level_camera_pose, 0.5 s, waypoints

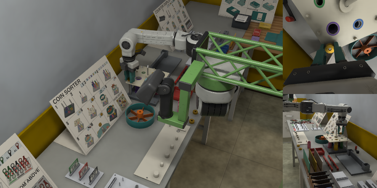R -71 974 1365, 0 100 0, 72 0 -69, 27. Base. Camera 1098, -1 62 78, 100 1 0
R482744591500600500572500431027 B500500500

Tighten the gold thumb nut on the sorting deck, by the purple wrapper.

R482743591500600500516500401042
